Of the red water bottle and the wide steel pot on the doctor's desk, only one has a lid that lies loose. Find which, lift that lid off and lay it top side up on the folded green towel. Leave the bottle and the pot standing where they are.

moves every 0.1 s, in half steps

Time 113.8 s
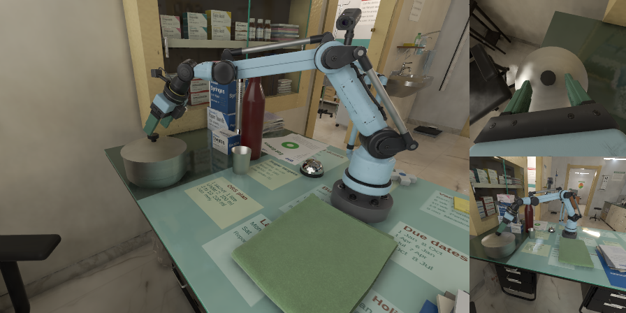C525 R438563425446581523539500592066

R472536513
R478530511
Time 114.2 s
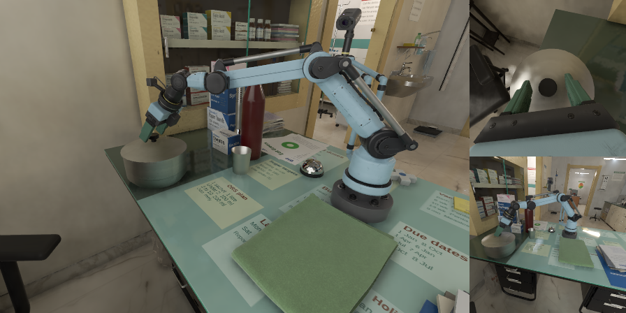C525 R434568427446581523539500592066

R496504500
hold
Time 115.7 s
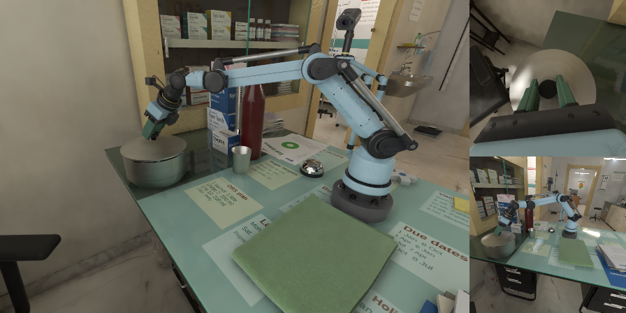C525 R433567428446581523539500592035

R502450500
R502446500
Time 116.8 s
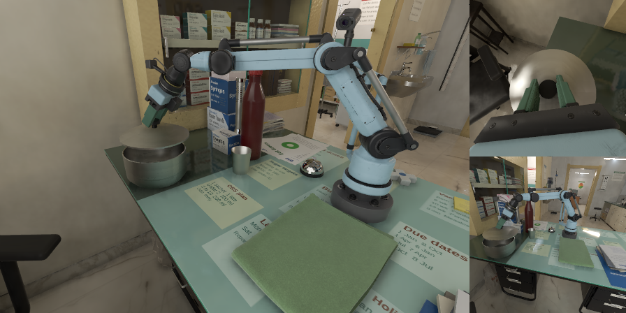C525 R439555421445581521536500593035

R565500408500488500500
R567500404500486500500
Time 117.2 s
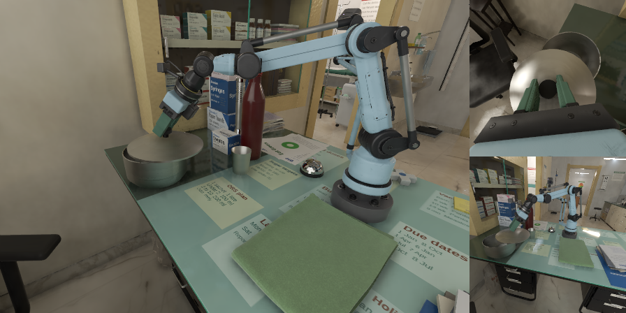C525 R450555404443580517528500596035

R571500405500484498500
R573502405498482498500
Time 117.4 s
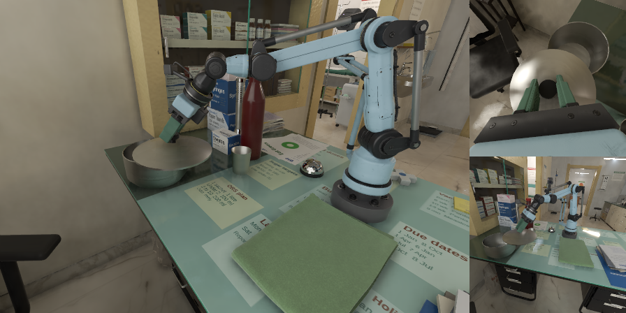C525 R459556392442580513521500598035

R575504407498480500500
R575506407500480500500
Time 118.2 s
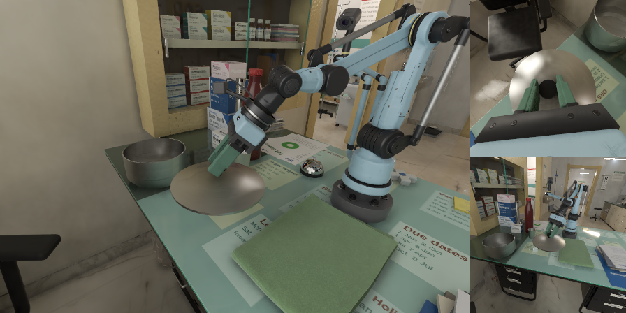C525 R492560359441580495492500600035

R596524433500476500500
R598528443500476498500
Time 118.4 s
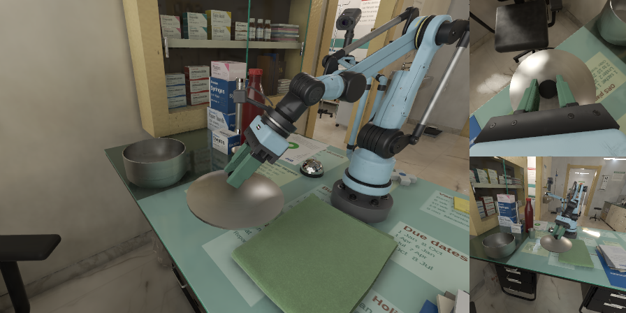C525 R501562352441580491484500599035

R602532452500476498500
R605536460500476498500
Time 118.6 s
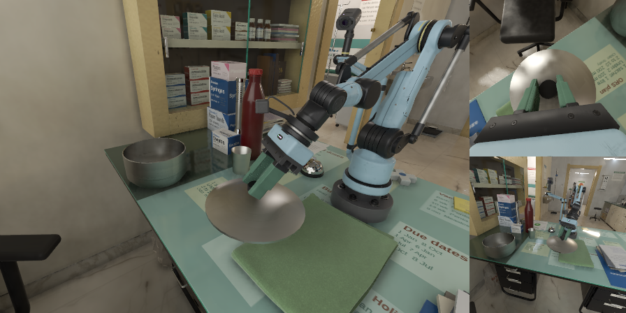C525 R512566348442580486476500597035

R605538464500476500500
R605542468500474498500
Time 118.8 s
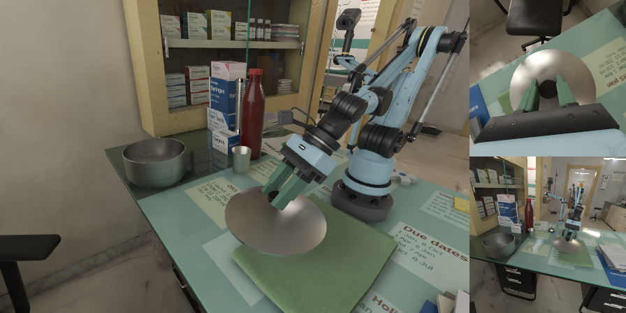C525 R522570345443580481468499595035

R603544470500472498500
R587550475500474498500
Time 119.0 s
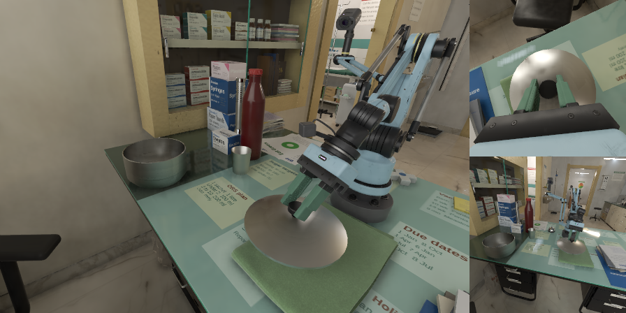C525 R530573343445581477461499592035

R569558480500478500500
R544560486500486500500
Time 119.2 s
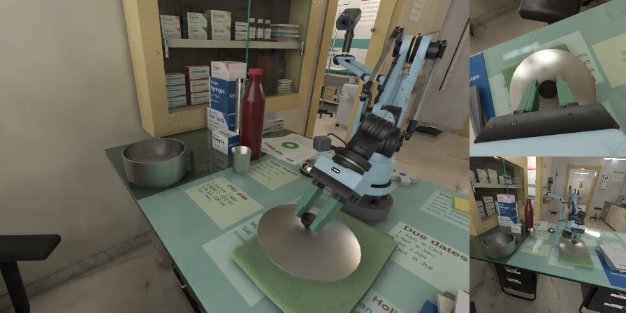C525 R539581340447580472453499588035

R526558491500492498500
R510544496
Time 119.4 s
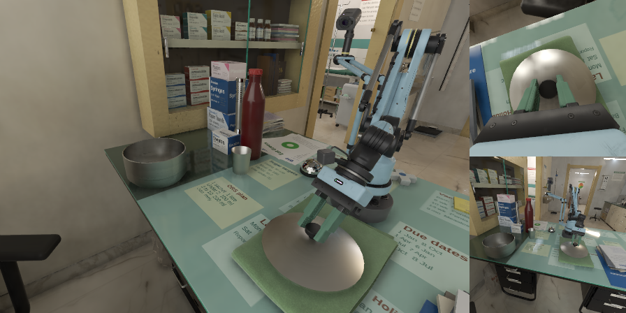C525 R540586340448581471451500587035

R504532498
R502518500500500500500
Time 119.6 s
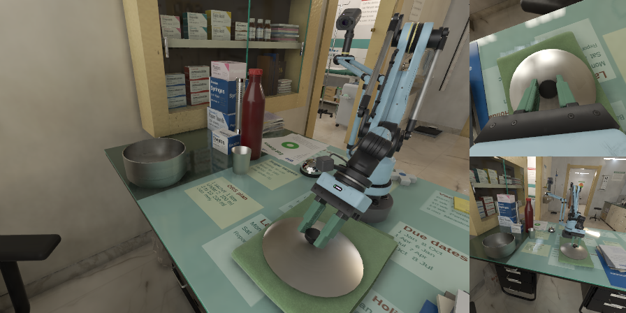C525 R541589339448581471451500587035

hold
hold
hold
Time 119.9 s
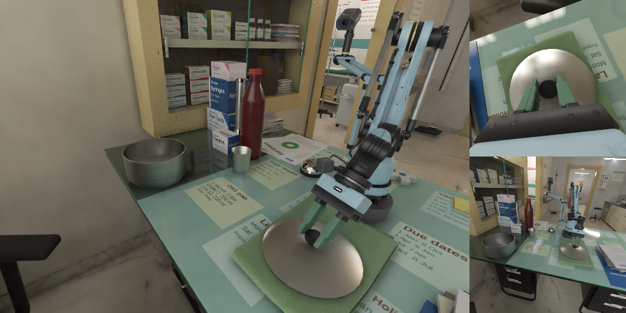C525 R541589339448580471451500587035

R500502500500500500540
R500502500500500500540
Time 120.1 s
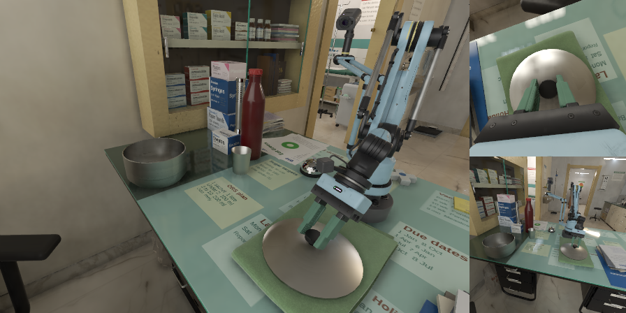C525 R541589339448580471451500587035

R500500500500500500540
R500500500500500500540
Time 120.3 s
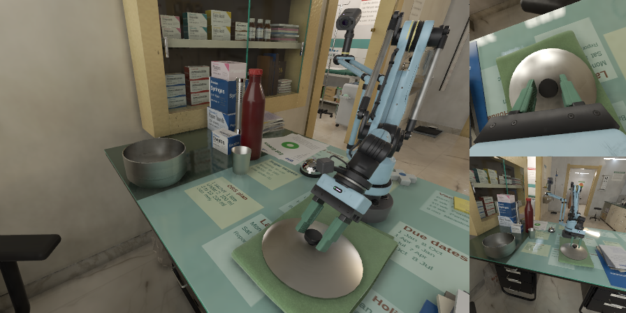C525 R541589339448580471451500587047

R500500500500500500540
hold
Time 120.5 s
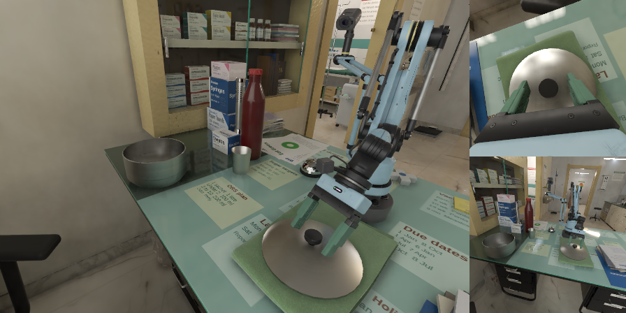C525 R541589339448580471451500587075

hold
hold
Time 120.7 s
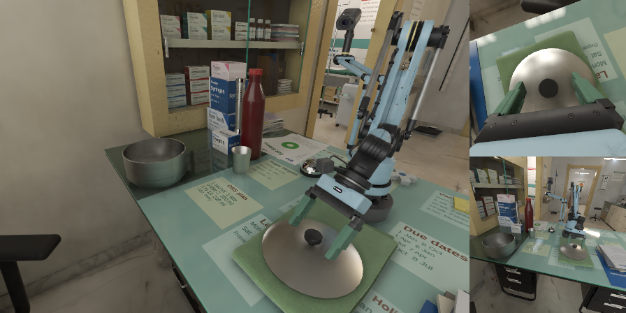C525 R541589339448580471451500587094

hold
hold
R500488500502500498500
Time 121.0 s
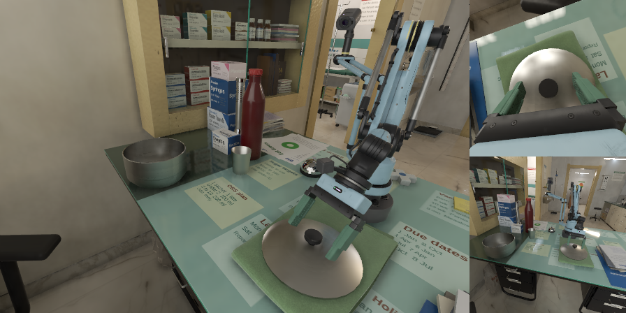C525 R541589339448580471451500587094

R502470502504500494500
R504454504504500490500
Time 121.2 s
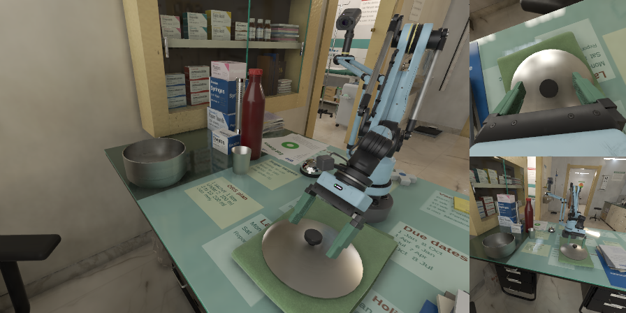C525 R541587339450582472451500587094

R508440504506498488500
R510428506508498488500
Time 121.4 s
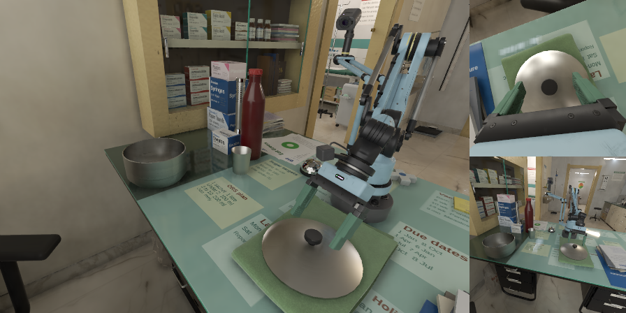C525 R541583340452583473451500587094

R512422508508498488500
R512424508508500488500
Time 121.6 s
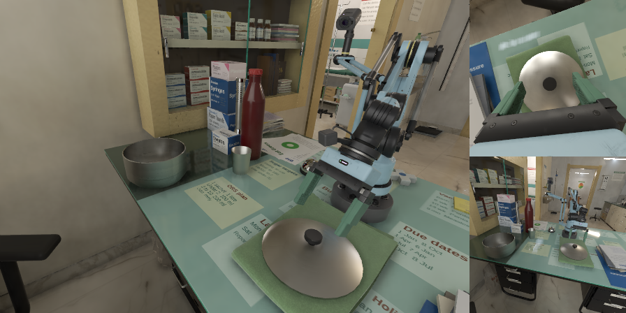C525 R543573341457587475450500587094

R512438506506500488500
R508464504
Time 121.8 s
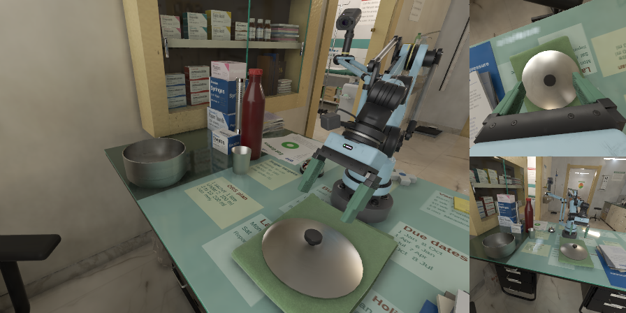C525 R544567341461589477450500587094

hold
R500498500
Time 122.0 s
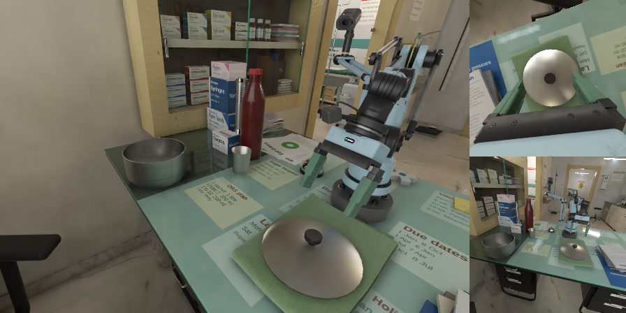C525 R545565342462590478450500587094

hold
hold
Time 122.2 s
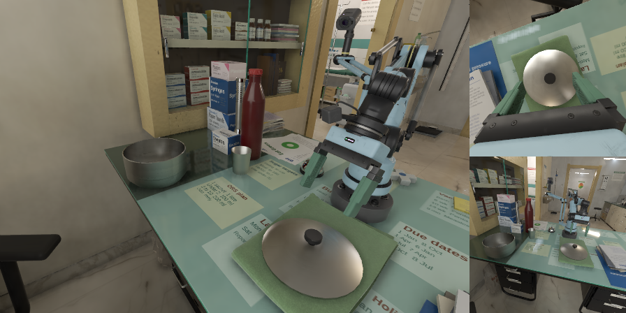C525 R545565342462590478450500587094

hold
hold
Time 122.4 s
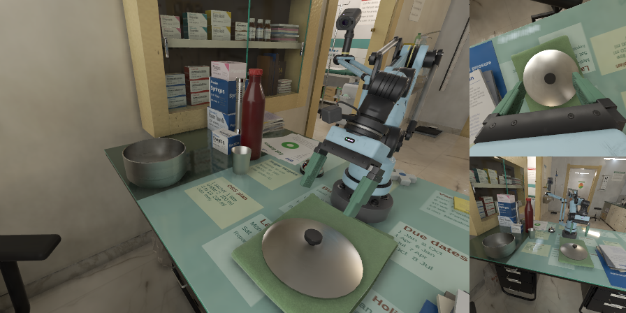C525 R545565342462590478450500587094

hold
hold
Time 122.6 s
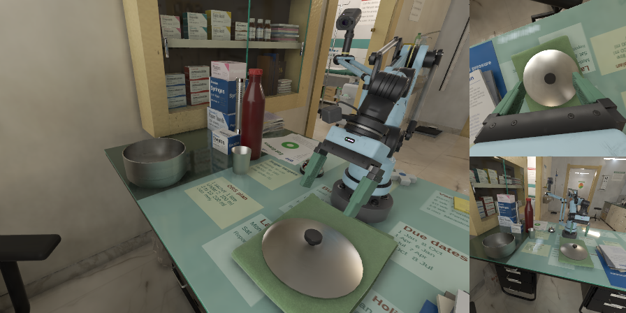C525 R545565342462590478450500587094

done
